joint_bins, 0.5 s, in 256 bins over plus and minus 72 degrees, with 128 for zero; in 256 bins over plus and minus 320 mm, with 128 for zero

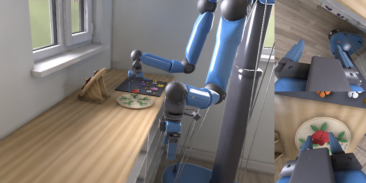R joints 0 5 100 0 -104 87, 462 -217 58, 0 0 -100, -100 -5 0, 51. L joints 47 3 107 0 -111 -47, 330 487 92, 0 0 -100, 0 -100 0, 94. Torso joints 713. Base. Camera 478 1282 603, -2 -94 -35, -100 0 6

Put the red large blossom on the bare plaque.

128 128 126 128 131 128 126 128 128 128 128 128 128 255 128 128 128 128
